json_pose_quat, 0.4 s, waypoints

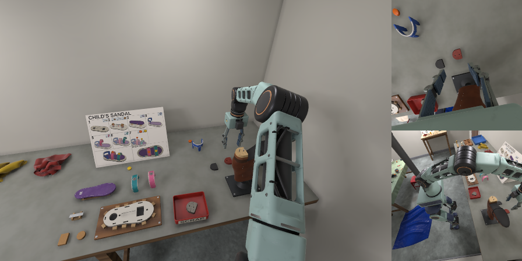R 633 -219 162, -1 1 -100, 0 -100 -1, 68. Base. Camera 5 116 782, 77 -17 -61, -22 -98 0
{"arm": {"position": [0.633, -0.219, 0.162], "rotation": [0.005, -1.000, 0.000, 0.005], "gripper": 0.068}, "base": [0.000, 0.000, 0.000]}

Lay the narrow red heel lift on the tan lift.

{"arm": {"position": [0.653, -0.224, 0.059], "rotation": [0.003, -1.000, 0.000, -0.001]}}
